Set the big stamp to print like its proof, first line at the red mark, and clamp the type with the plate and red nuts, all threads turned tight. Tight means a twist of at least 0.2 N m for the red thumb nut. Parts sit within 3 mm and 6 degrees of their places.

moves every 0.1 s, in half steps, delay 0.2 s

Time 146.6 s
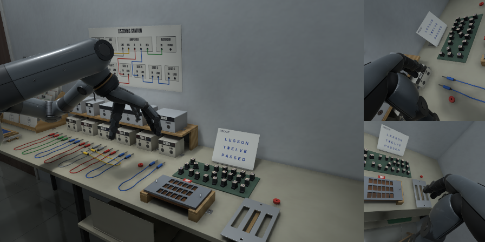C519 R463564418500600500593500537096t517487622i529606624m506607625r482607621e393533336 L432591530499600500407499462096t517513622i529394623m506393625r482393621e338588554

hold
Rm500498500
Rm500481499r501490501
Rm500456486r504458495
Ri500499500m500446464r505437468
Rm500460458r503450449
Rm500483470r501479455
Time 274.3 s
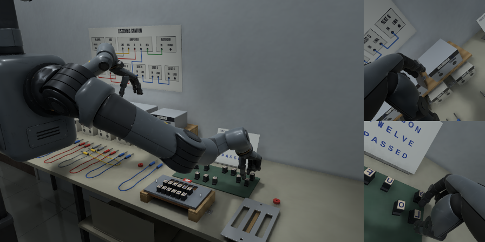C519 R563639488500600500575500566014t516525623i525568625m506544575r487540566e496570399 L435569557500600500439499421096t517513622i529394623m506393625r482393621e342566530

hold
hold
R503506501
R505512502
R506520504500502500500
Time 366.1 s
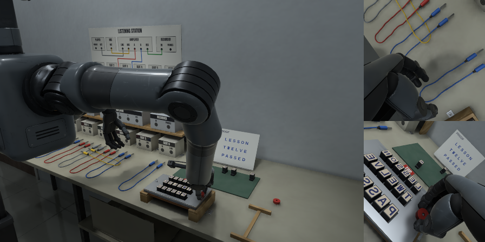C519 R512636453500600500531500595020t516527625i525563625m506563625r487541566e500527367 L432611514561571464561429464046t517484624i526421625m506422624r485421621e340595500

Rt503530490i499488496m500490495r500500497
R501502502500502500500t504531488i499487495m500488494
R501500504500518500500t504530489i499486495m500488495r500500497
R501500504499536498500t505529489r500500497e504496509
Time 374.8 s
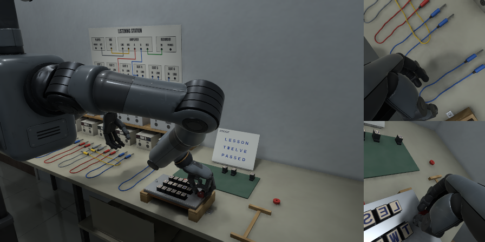C519 R513637455500600501600500493001t527541620i524555622m506562624r486542556e505539383 L433611514561571463561429464046t517484624i526421625m506422624r485421621e340596500

Rt494516493i499489496m500484493 L498498494
hold
Rt496515493
R492502486t495507497i500495498m500489495r500500502
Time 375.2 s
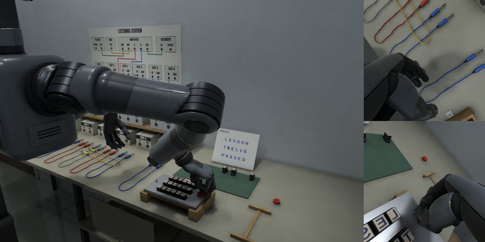C519 R514636455500600501599500486000t527546619i524556623m506560625r486542556e506539383 L433611514561571463561429464046t517484624i526421625m506422624r485421621e340595500

R494502490t493496502i500501500m500496498r500498506
R492494490t492482504i501511501m500507499r500499507
R491484488t489485504i500505501m500502499r500499506
R493474488t487478504i501508501m500508500r500499505
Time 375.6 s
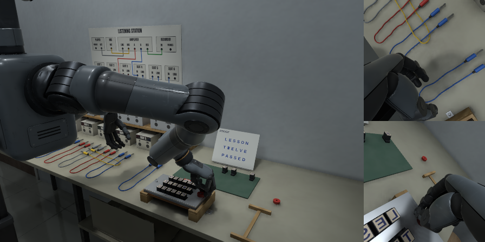C519 R514636455500600500599500486000t527545620i525558624m506560625r487541560e506539384 L433611514561571463561429464046t517484624i526421625m506422624r485421621e340595500

R502470493500498500500t488477501i501510500m500510500
R521474505500494500500t497487500i501510500 L498498501
R545484511500490500500t501497500m500505500 L499500503
R573492513500484500500t503503500
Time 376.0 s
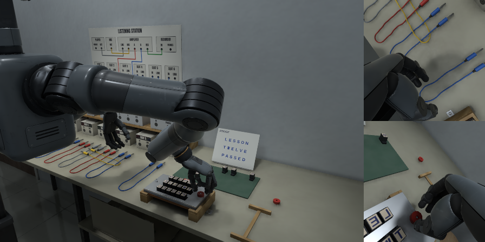C519 R514630453500600500599500486035t514519624i526570624m506571624r487540566e505535381 L433611513561571463560429464046t517484624i526421625m506422624r485421621e340595500

R599496511500480500500
R613496510500478500500
R618498511500478500500
R620504512502476499500e504498511
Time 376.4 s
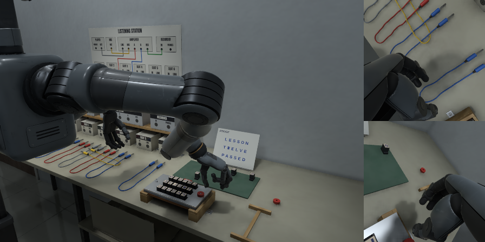C519 R531629456500600499600500499038t516519624i526574624m506573624r487540567e505532379 L432611514561571463561429464046t517484624i526421625m506422624r485421621e340595500

R618514511502476499500e507504523 L502500499
R616528511502478499500
R611542511500478500500 L500500500
R604552509500480500500
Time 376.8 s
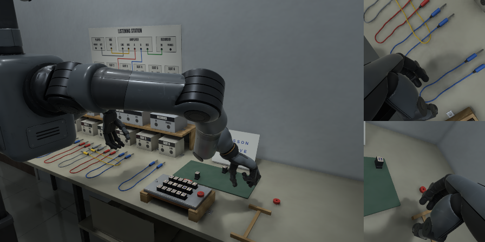C519 R557631458500600500599500516037t517520624i526574624m506573624r487540567e506534384 L433611514561571464561429464046t517484624i526421625m506422624r485421621e340596500

R596552510501482497500
R572540509501486497500
R545524506501490497500
R520510503
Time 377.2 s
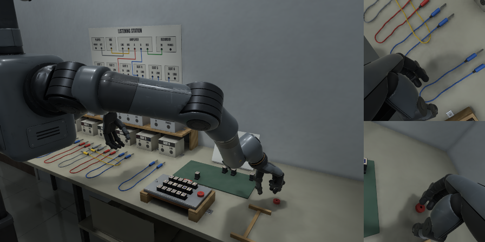C519 R579641460499600500596501530037t517520624i526574624m506574624r487540567e506544395 L433611514561571464561429464046t517484624i526421625m506422624r485421621e340596500

hold
R500500500500500500500
hold
hold
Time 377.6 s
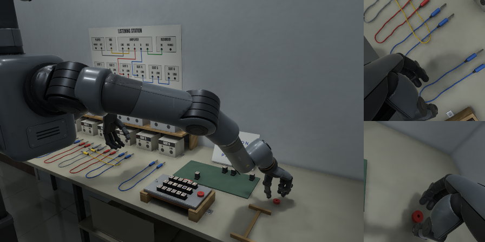C519 R583643460500600500595500533037t517520624i526574624m506574624r487540567e506546398 L432611514561571464561429464046t517484624i526421625m506422624r485421621e340596500

R503508501
R506516500
R506524500
R506528500
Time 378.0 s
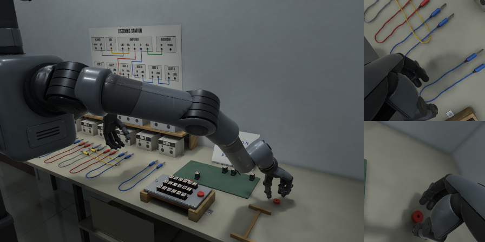C519 R583644460500600500594500533037t517520624i526574624m506574624r487540567e506547399 L433611514561571464561429464046t517484624i526421625m506422624r485421621e340596500

R504526500
R502518499t500503500i500498500m500498500
R500508500t500505500i500496500m500496500
Rt500505500i500496500m500496500
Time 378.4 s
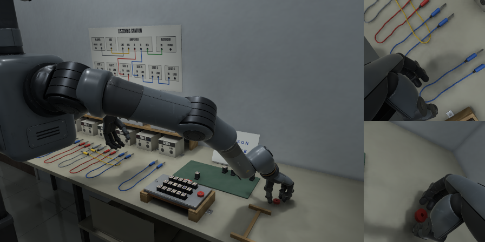C519 R584649460500600500594500533037t517520624i526574624m506573624r487540567e504552403 L433611514561571464561429464046t517484624i526421625m506422624r485421621e340596500

Rt500505500i500496500m500496500
Rt500504500i500496500m500496500
Rt500504500i500496500m500496500
Rt500505500i500496500m500496500
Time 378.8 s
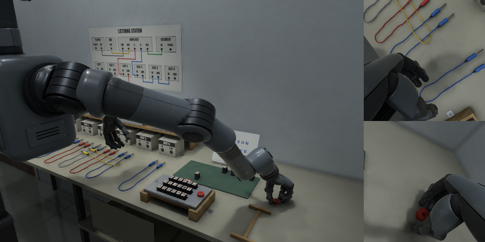C519 R584650460500600500595500533027t517525624i526569624m506568624r487540567e504552403 L432611514561571464561429464046t517484624i526421625m506422624r485421621e340596500

Rt500505500i500496500m500496500
Rt500505500i500496500m500496500
Rt500501499i500498500m500501500
Rt501505498m500499499
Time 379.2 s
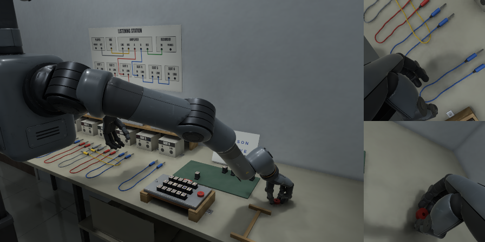C519 R584650460500600500595500533020t516528624i525564625m506564625r487540567e504552403 L432611514561571464561429464046t517484624i526421625m506422624r485421621e340596500

Rt501510498i500498499m500497499r500500498
R500498500t501512497i500496498m500495498r500500497
R500484500r500500497
R500466500i500495498m500495498r500500497
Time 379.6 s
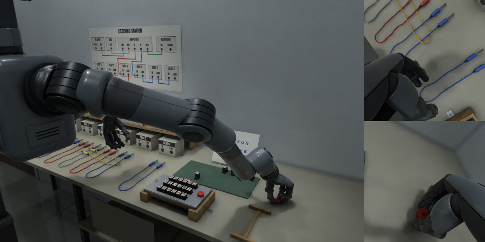C519 R584650460500600500594500533018t517529623i525564625m506564624r487540565e504552402 L432611514561571464561429464046t517484624i526421625m506422624r485421621e340596500

R498446501500498500500i500495499r500500497e514454480
R488438502500496500500r500500497e513444472
R467452504500486500500
R443472509500476500500r500500497
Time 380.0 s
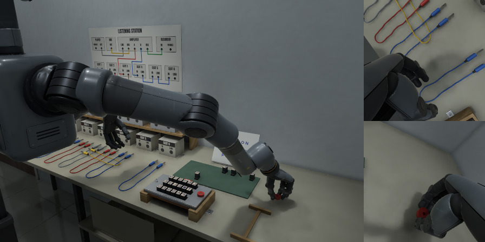C519 R584641460500600500594500534017t517530623i525564624m506564624r487540561e507543398 L433611514561571464561429464046t517484624i526421625m506422624r485421621e340596500

R420482516500466500500
R404486518501460502500
R398486518501456502500r500501499
R395486517501456502500
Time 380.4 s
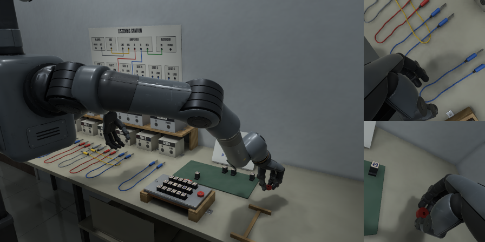C519 R570635463501600500586500552017t517530623i525564624m506564624r487540558e507537387 L433611514561571463561429464046t517484624i526421625m506422624r485421621e340596500

R394486519500456500500
R396484520501454502500r500501499
R396486519499454503500e496472484
R396488519501456502500e497476493
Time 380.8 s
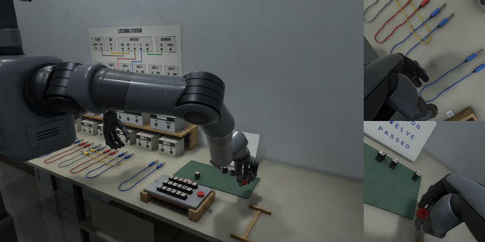C519 R548632467501600500564499576017t517530623i525564624m506564624r487541557e505532380 L433611514561571463561429464046t517484624i526421625m506422624r485421621e340596500

R396492519501456502500
R398496518500456500500
R396498519500454500500
R396500519499454503500
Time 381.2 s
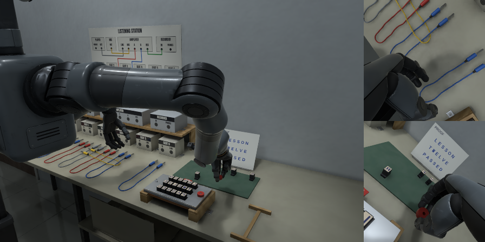C519 R525630472500600500536500593017t517530623i525564624m506564624r487542557e505528378 L432611514561571464561429464046t517484624i526421625m506422624r485421621e340596500

R396502519499456503500
R396502519500456500500
R396502519500456500500
R398502518501456502500
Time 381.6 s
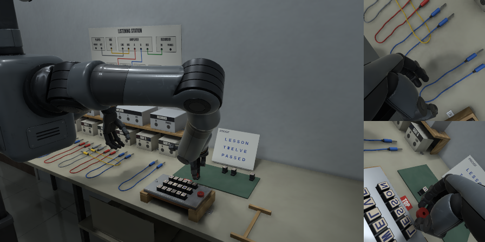C519 R503630476500600500503500600017t517530623i525564624m506564624r487542557e506527382 L433611514561571464561429464046t517484624i526421625m506422624r485421621e340596500

R401502516501458502500
R408502516500462500500
R430502514500470500500
R456500508498480501500
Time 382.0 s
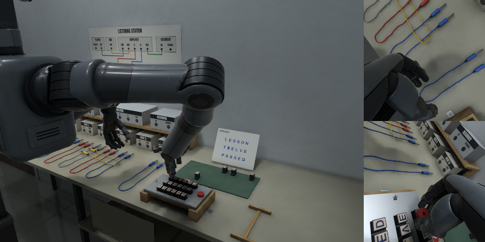C519 R481630480500600500471500596017t517530623i525564624m506564624r487542557e507527391 L433611514561571464561429464046t517484624i526421625m506422624r485421621e340596500

R480500503
hold
Rt500509498i500494499r500501500
hold
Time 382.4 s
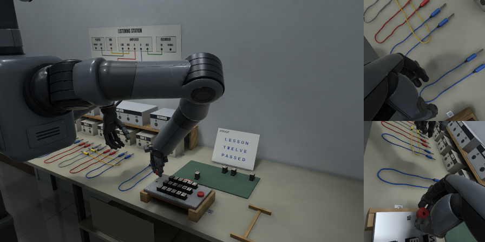C519 R473631482500600500459501591017t517530623i525564624m506564624r487542557e508526396 L432611514561571464561429464046t517484624i526421625m506422624r485421621e340596500

hold
R496504495
R493510492
R490514491
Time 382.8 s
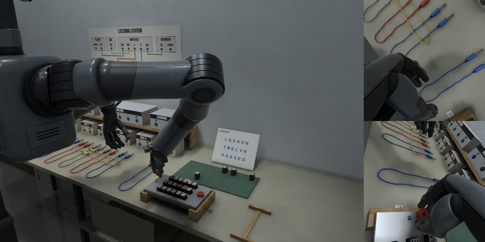C519 R473631482500600500459500591017t516530623i525563625m506564624r486543557e508526396 L433611514561571464561429464046t517484624i526421625m506422624r485421621e340596500

R490516491
R495514493
R499512498
R499514498
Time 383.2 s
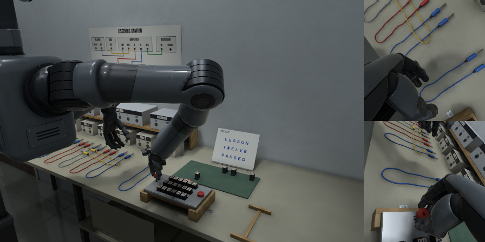C519 R471634479500600499459501591017t516530623i525563625m506564624r486543557e508530394 L433611514561571464561429464046t517484624i526421625m506422624r485421621e340596500

R499516498500502500500
R499516498500516500500e497534480
R499512496500534500500e493548464
R500502500500546500500
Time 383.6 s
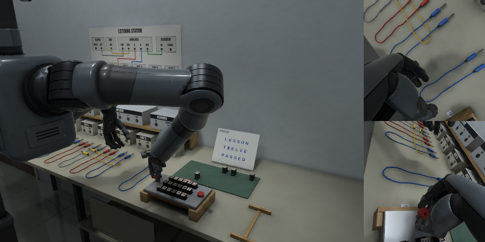C519 R470636479500600500461500592017t516530623i525563625m506564624r486543557e507534392 L432611514561571464561429464046t517484624i526421625m506422624r485421621e340596500

R502500499500550500500
R502500499502550499500
R500500500502544499500
R503500501500526500500
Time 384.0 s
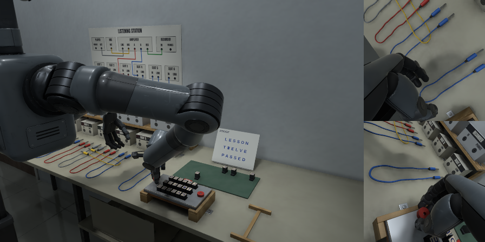C519 R470637479500600500494500600017t516530623i525563625m506563624r486543557e505544385 L432611514561571464561429464046t517484624i526421625m506422624r485421621e340596500

R502500499500510500500
hold
hold
Rt502507498i500496498m500497499
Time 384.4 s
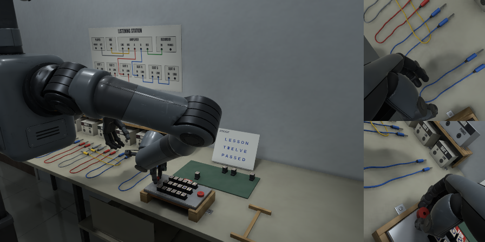C519 R470637479500600500511500599017t516530623i525563625m506563624r486543557e504547384 L432611514561571464561429464046t517484624i526421625m506422624r485421621e340596500

Rt501502500i500499500m500499500
Rt500499500i500501500m500501500
Rt499499500i500501500m500501500
R500500500t499498500i500502500m500502500
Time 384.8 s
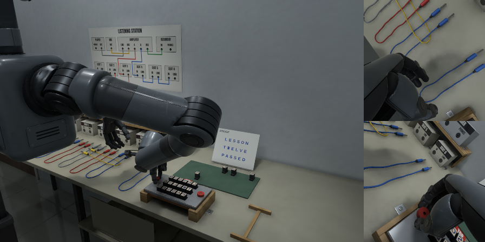C519 R470637479500600500511500599019t517529624i525564625m506564624r486543557e504547384 L432611514561571464561429464046t517484624i526421625m506422624r485421621e340596500

Rt499498500i500502500m500503500
Rt500495500i501506500m500506500r500499502
Rt500491500i501509500m500509501r500499505
Rt501493500r500499505
Ri500503500r500499506
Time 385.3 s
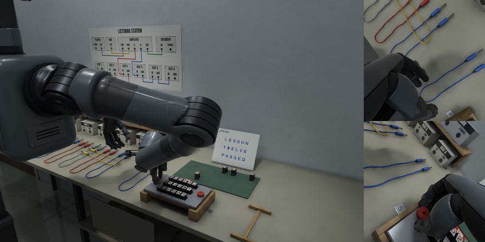C519 R471637479500600500511500599028t516525624i526570625m506569624r487542558e504547384 L433611514561571464561429464046t517484624i526421625m506422624r485421621e340596500

Rm500501500r500499505
hold
hold
R501496504511500500500r500500501
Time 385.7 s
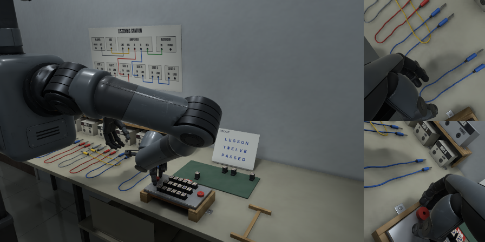C519 R470637479500600500511500599039t517519624i526575625m506575625r487541565e504547384 L433611514561571464561429464046t517484624i526421625m506422624r485421621e340596500

R499494509517500500500
R489496521513500499500
R480498538e501520532
R485500544
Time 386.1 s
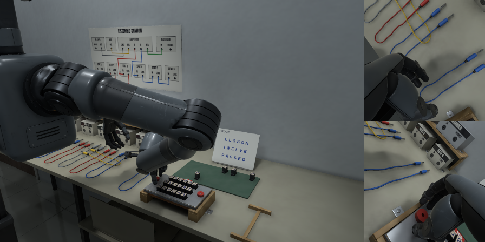C519 R470636481500600507511493599039t517519624i526575625m506575625r487540566e503550382 L433611514561571464561429464046t517484624i526421625m506422624r485421621e340596500

R498500544
R520500535t500507499
R536500522t498508499
R546502502t496506499
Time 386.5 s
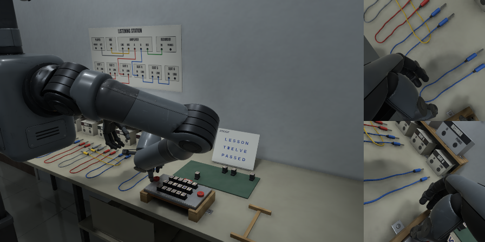C519 R468636489500600508511492599043t519515624i526575625m506575625r487541566e504552390 L432611514561571464561429464046t517484624i526421625m506422624r485421621e340596500

R542504480
R525504465t496498500
R505502457t497495501 L501500497
R482502464t498493501
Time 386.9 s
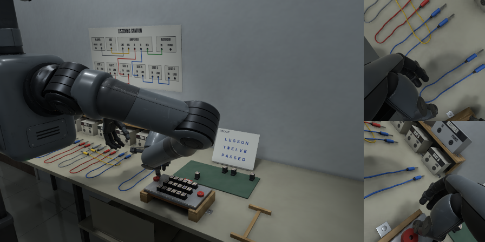C519 R475636489501600509511491599033t517526622i526575625m506575625r487541566e504549386 L433611514561571464561429464046t517484624i526421625m506422624r485421621e340596500

R466502479t500492501 L498498501
R459502499t502492501e499512509
R459500516t506495501e500516523 L498500501
R474498532t507501501e502514533
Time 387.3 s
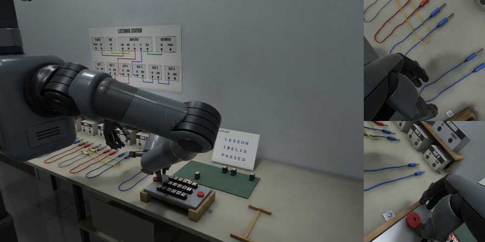C519 R472636483501600509511491599040t511518623i526575625m506575625r487541566e503550383 L433611513561571464561429464046t517484624i526421625m506422624r485421621e340596500

R492500540t508507501
R516500537t505512500 L499500503
R535500525t502514499
R546502504t498512499
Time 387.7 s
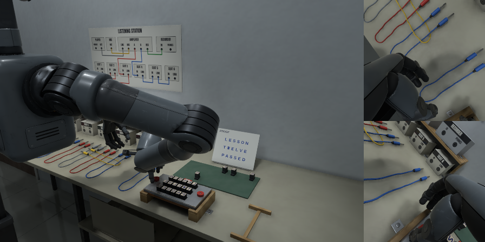C519 R468636489500600508511492599049t520509624i526575625m506575625r487541566e504552390 L432611513561571464560429464046t517484624i526421625m506422624r485421621e340596500

R544502481t496507499 L504500499
R525502465t494501500
R505504457t494497500
R484504463t495493501
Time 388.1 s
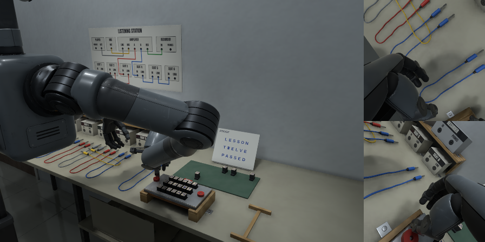C519 R475636489501600509511491599031t521527623i526575625m506575625r487541566e504549386 L432611514561571464561429464046t517484624i526421625m506422624r485421621e340596500

R467502474t498489501
R457502495t501488502 L498500501
R454502515t505491501
R469500531t508498501
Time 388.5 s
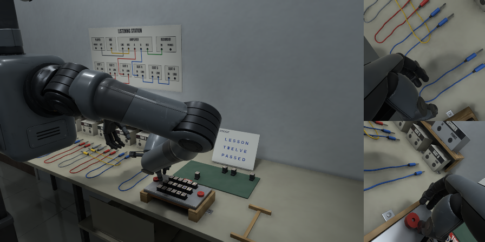C519 R473636483501600509511491599037t510521623i526575625m506575625r487541566e503550383 L433611513561571463561429464046t517484624i526421625m506422624r485421621e340596500

R488500541t510505501e502510540
R515500539t508511501
R534502528t504515500
R544502502t499513499
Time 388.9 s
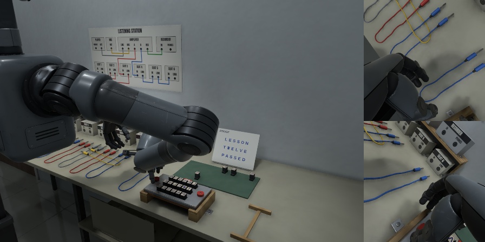C519 R467636489500600508510492599051t519507624i526575625m506575625r487541566e504552390 L432611513561571464560429464046t517484624i526421625m506422624r485421621e340596500

R546502480t497510499
R529502463t495503499
R507504457t493497500 L501498497
R484504463t493493501 L501498497
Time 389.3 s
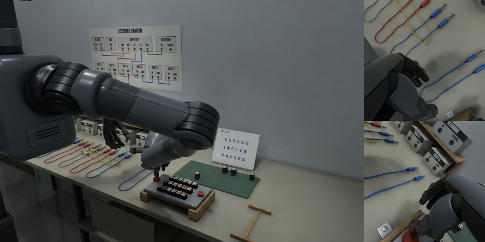C519 R475636489501600509511491599031t523527623i526575625m506575625r487541566e504550386 L432611514561571464561429464046t517484624i526421625m506422624r485421621e340596500

R467504474t496489502
R457502495t500487502
R452502514t504488502 L496500501
R465500531t507495501e503516535
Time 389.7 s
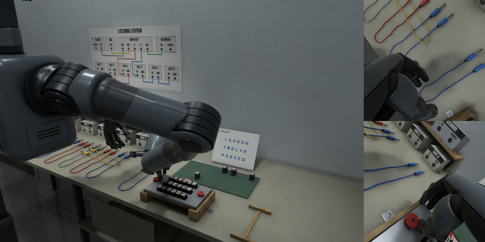C519 R473636483502600509511491599034t509524622i526575625m506575625r487541566e503550383 L433611513561571463561429464046t517484624i526421625m506422624r485421621e340596500

R485500540t510504501
R513500540t511512501
R532500528t508518500
R545502506501500497500t502520499
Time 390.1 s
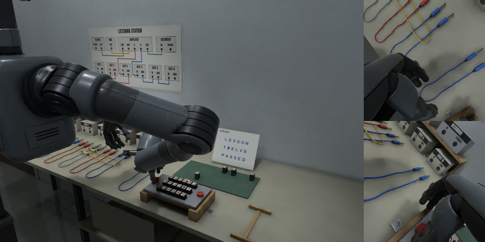C519 R468636488500600508511492599056t516502623i526575625m506575625r487541566e504553389 L432611513561571464560429464046t517484624i526421625m506422624r485421621e340596500

R547502484t498516499
R532502466t496508499
R509504456t495500500 L503500497
R483504462t493494501
